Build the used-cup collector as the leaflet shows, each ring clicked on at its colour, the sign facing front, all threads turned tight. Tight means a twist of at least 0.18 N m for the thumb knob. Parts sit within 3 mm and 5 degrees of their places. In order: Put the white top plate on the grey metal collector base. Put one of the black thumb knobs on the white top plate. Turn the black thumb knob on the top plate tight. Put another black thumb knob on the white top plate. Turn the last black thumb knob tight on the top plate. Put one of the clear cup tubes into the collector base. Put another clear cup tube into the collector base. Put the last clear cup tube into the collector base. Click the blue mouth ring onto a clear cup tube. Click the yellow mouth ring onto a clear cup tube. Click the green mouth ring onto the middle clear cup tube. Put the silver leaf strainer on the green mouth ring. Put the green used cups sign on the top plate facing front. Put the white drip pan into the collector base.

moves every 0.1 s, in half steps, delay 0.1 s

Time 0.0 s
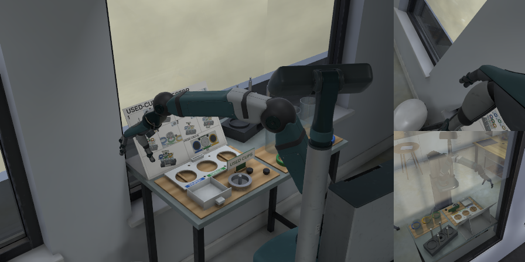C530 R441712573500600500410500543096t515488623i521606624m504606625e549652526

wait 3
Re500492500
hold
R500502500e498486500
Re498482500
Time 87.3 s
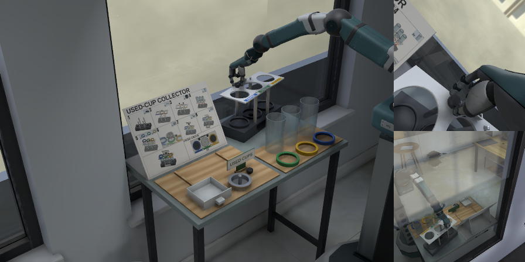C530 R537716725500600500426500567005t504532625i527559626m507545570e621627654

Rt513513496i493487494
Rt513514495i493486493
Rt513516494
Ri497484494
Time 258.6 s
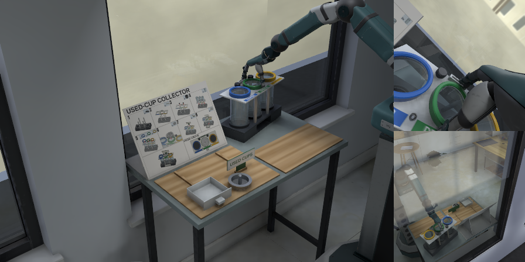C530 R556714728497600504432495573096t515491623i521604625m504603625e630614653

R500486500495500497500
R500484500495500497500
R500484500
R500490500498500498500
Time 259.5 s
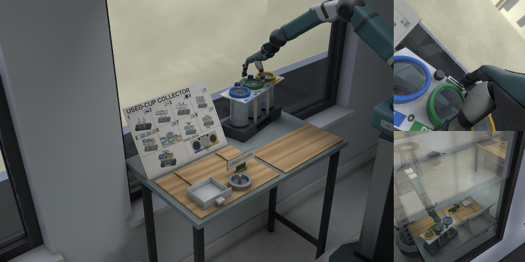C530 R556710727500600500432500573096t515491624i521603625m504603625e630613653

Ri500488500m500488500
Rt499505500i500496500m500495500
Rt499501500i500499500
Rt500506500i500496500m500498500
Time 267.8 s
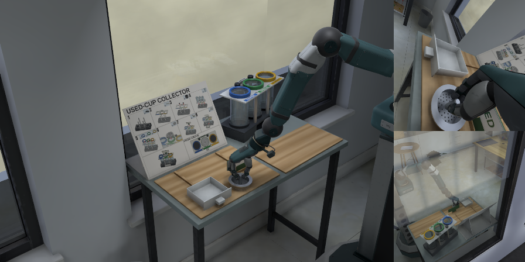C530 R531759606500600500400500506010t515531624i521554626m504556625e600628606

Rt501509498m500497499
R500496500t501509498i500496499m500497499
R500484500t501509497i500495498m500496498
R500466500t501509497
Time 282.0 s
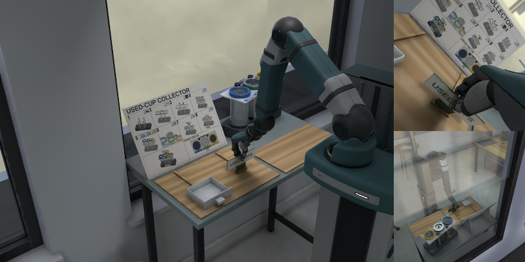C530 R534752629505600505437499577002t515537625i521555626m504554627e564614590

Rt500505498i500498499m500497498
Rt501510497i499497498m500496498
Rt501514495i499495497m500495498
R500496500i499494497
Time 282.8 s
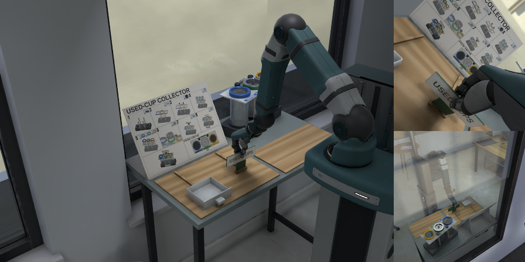C530 R534748629505600505437499577000t515539624i521554625m504553626e565611588

R483456507500498500500
R472444512500496500500
R461430520500496500500
R453420523500494500500
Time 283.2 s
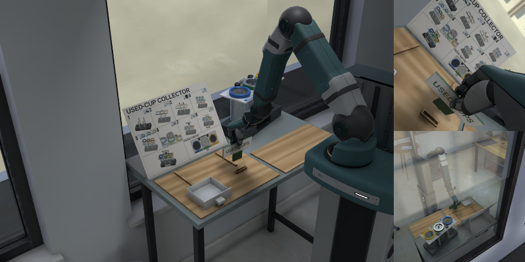C530 R528735632504600505435499576000t515539624i522554625m504553626e568602580

R449420522500494500500
R452428519498494500500
R462446516
R473466510500496500500
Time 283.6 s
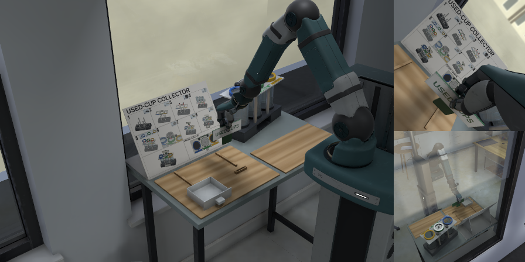C530 R518720636505600505432500573000t515539624i522554625m504553626e570596574

R486484504
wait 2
R500500500
hold
B495500500
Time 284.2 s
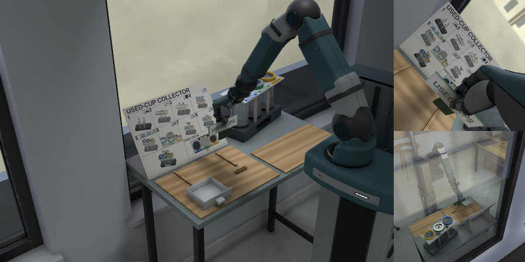C530 R516718637505600505431499572000t515539624i522554625m504553626e570596573

B485500500
B473500500
B463500500
B455500500
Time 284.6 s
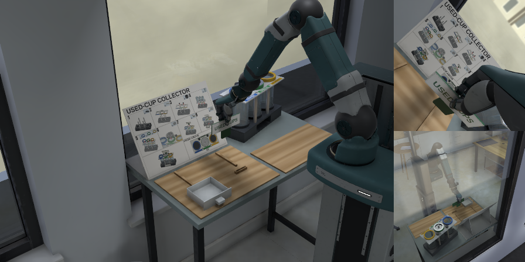C530 R520718641505600505431499572000t515539624i522554625m504553626e575596578

B448500500
B441500500
B437500500
B434500500
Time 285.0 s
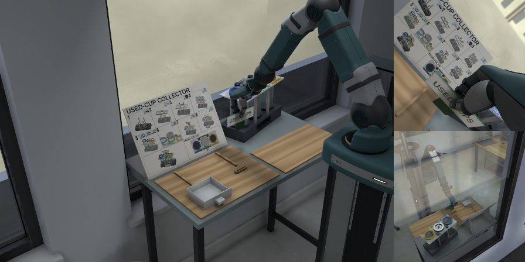C530 R539718659505600505431499572000t515539624i522554625m504553626e596596598

B434500500
B435500500
B438500500
B443500501
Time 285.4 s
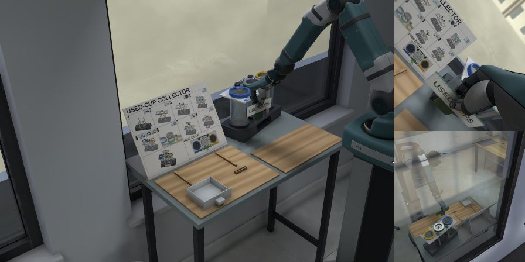C530 R560718679505600505431499572000t515539624i522554625m504553626e617596617

B449500501
B458500500
B467500500
B477500500
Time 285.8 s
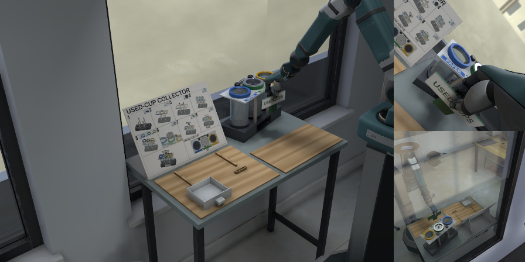C530 R576718693504600505431499572000t515539624i522554625m504553626e631596630

B487500500
hold
hold
B499500500
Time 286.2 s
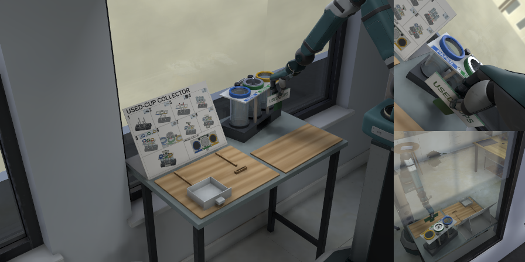C530 R579718696505600505431499572000t515539624i522554625m504553626e633596633

B497500500
B496500500
B496500500
B495500500
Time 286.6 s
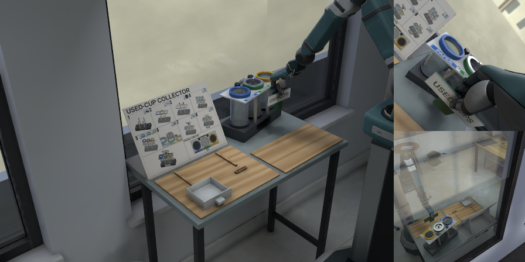C530 R580718697505600505431499572000t515539624i522554625m504553626e634596634

B494500500
B493500500
B492500500
B492500500
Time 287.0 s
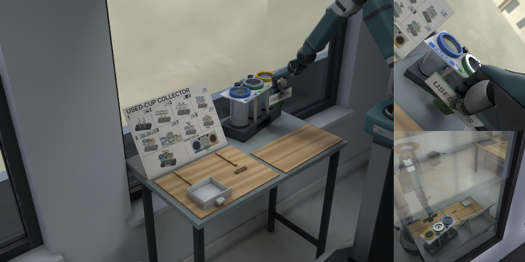C530 R582718699505600505431499572000t515539624i522554625m504553626e636596636

B492500500
B491500500
B490500500
B489500500
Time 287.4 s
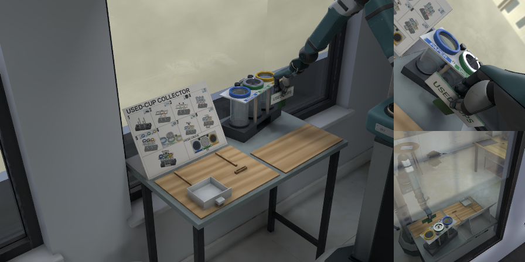C530 R584718701505600505431499572000t515539624i522554625m504553626e638596638

B489500500
Rt500512496m501493497 B490500500
B490500500
B489500500
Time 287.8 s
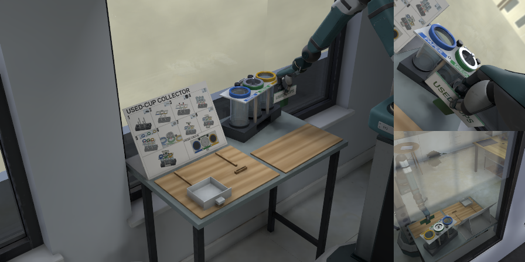C530 R588718705505600505431499572000t515539624i522554625m504553626e643596642

B489500500
B490500500
B490500500
B490500500
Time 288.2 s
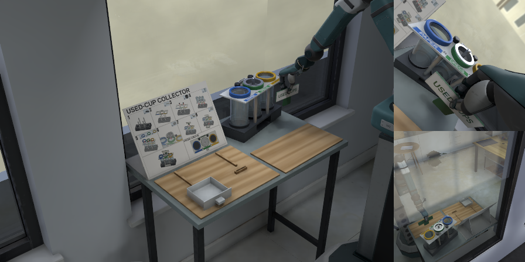C530 R591718708505600505431499572000t515539624i522554625m505553626e646596645

B490500500
B491500500
B491500500
B492500500
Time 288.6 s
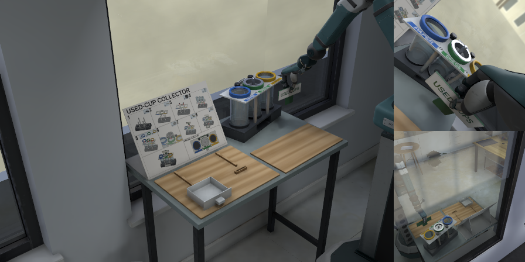C530 R594718711505600505431499572000t515539624i522554625m505553626e648596647

B493500500
B493500500
B494500500
B495500500
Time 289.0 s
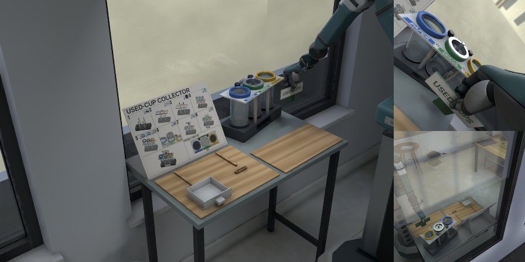C530 R597718713505600505431499572000t515539624i522554625m505553626e651596650

B496500500
B496500500
hold
B498500500
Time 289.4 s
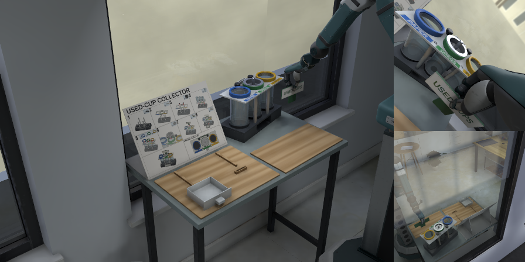C530 R598718714505600505431499572000t515539624i522554625m505553626e652596651

hold
hold
hold
hold
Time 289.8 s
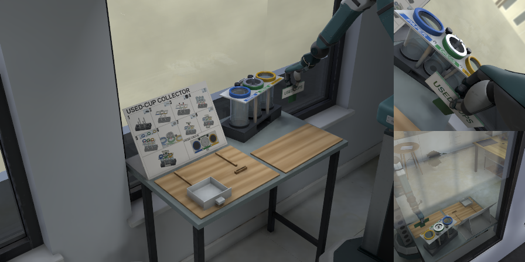C530 R598718715505600505431499572000t515539624i522554625m505553626e652596651

hold
hold
hold
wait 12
R488488504
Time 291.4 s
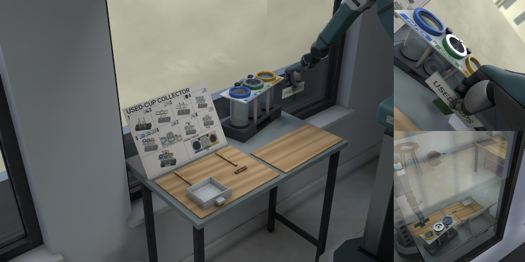C530 R598718715505600505431499572000t515539624i522554625m505553626e652596651

R475476508500498500500
R460458514500494500500
R446444518500494500500
R438434518502492500500
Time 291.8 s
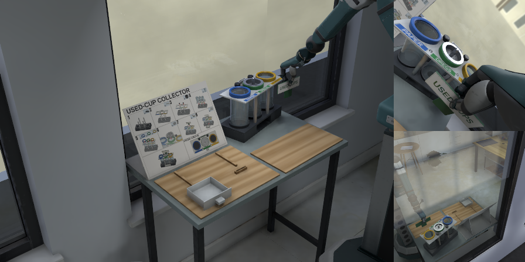C530 R592711717505600505429500570000t515539624i522554625m505553626e652595650

R434430518502492502500
R428432519502492502500
R424438522502492502500
R421448524502492500500t501513496i499494498
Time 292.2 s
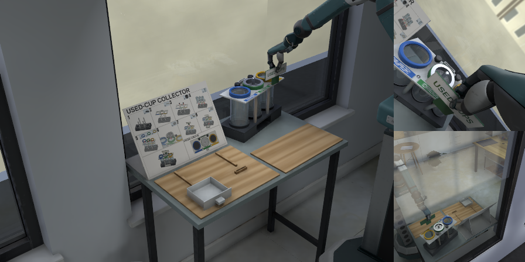C530 R577696722504600507425498566000t515539624i522554625m505553626e650595648

R415456527502492500500
R410472534502492502500
R410490536502494502500
R417510537500496502500
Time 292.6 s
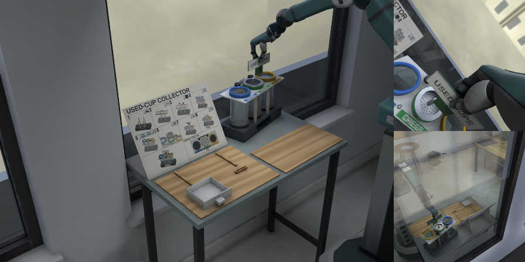C530 R556688730504600508421498561000t516539625i521554625m505552626e639606654

R428522535500496502500
R447526526
R468524517
R485524508
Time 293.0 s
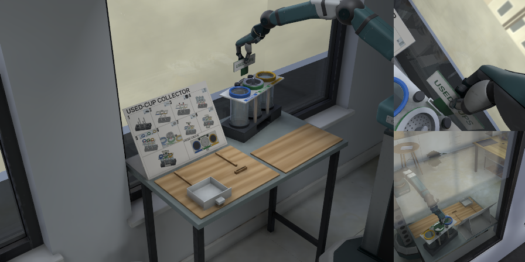C530 R545693736503600508420498560000t516540625i521555625m505552626e632618659

R496524503
R500514500
hold
hold
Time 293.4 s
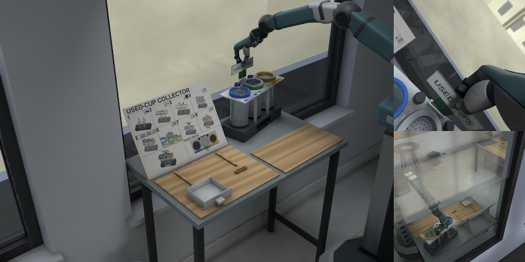C530 R543697736503600508420497560000t516540625i521555625m505552626e630622660

hold
R500500500 B498500500
B496500500
B496500500
hold
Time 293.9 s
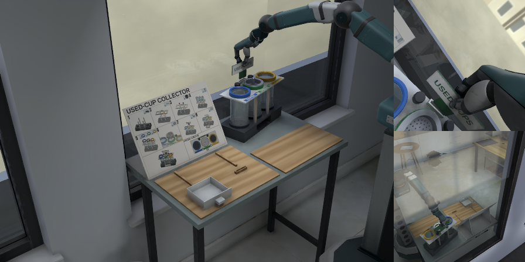C530 R544697737503600508420497560000t516540625i521555625m505552626e631622661

R500500498
hold
hold
Rt499512495i499492497
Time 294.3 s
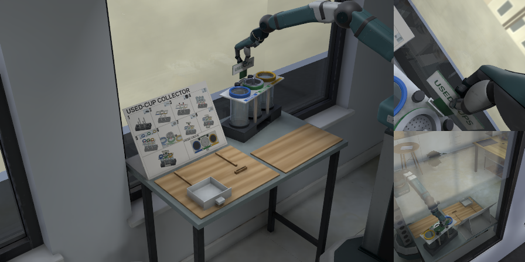C530 R544697737503600508420497560000t516540625i521555625m505552626e631621661

hold
hold
hold
R513486504500502500500
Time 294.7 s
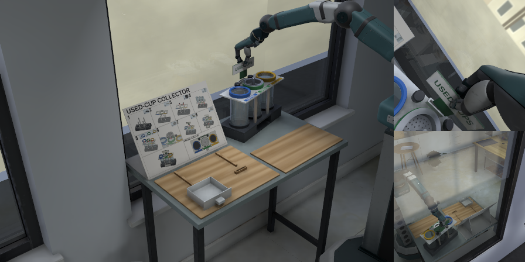C530 R544697737503600508420497560000t515539624i521554625m505552626e631621661

R527470506
R539446506502502498500
R543430504
R523432492502496498500
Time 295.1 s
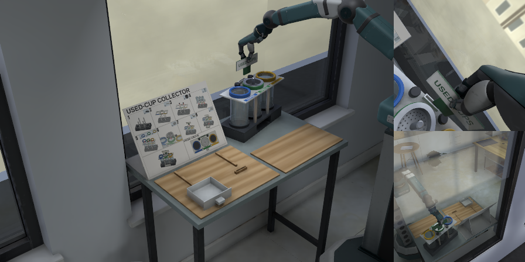C530 R549690738503600509420497561000t515539624i521554625m505552626e635616660

R495448483504492497500
R469484482504490497500
R456522491501490496500
R457558498501490496500
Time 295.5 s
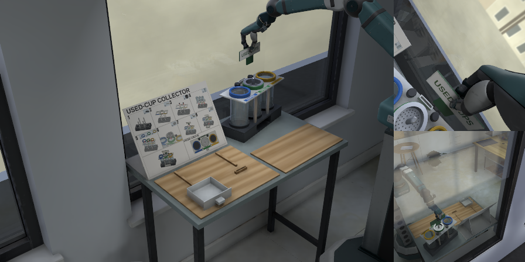C530 R550680736504599512418497557000t515539624i521554625m505552626e637611657

R468578503504492497500
R484568502
R494544501
R500520498
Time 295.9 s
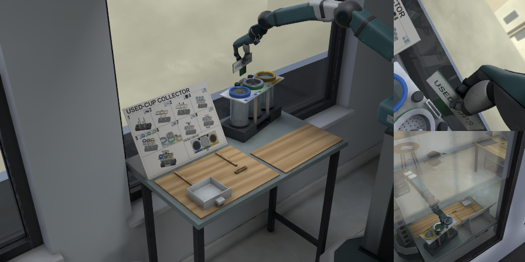C530 R543695736506599513415498552000t515539624i521554625m505552626e630622660

R500508498
hold
hold
hold
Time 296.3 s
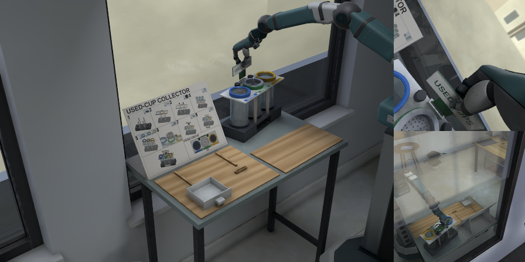C530 R543697736506599513415498552000t515539624i521554625m505552626e630622660

R500502500
R500506502502500502500
R500510502
R500510502
R500508500
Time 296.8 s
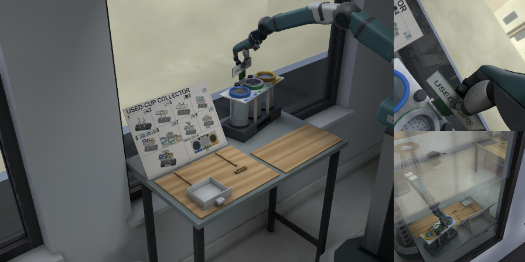C530 R543699736505599514415497552000t515539624i521554625m505552626e630623661

R500508500
R500508500
R500510500
R500510500
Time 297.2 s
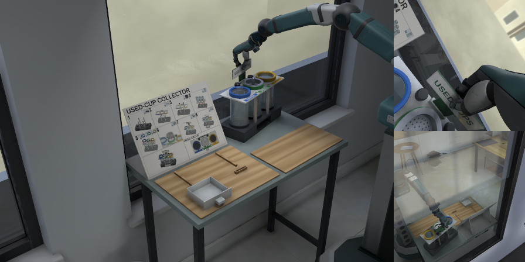C530 R543701736505599514415497552000t515539624i521554625m505552626e630623661

R500510500
R500508500
R500508500
hold
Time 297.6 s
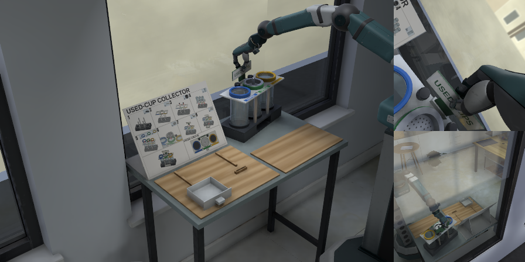C530 R542703736505599514415497552000t515539624i521554625m505552626e630624661

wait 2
Rt499506498i500497499m500497499
Rt501500500i500499500m500499500
Rt500498500i500502500m500502500
Rt500496500i500504500m500504500
Rt500490500i500511500m500510499
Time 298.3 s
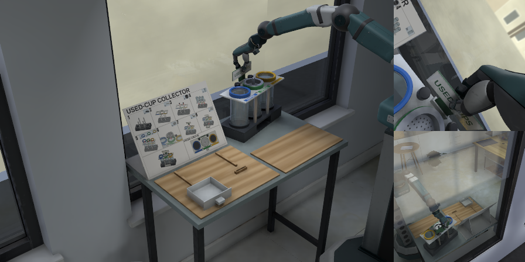C530 R542703736505599514415497552002t516537625i521555625m505553626e629624661

Rt500489500i500512500m500513500
Rt500493500i500507500m500510500
hold
hold
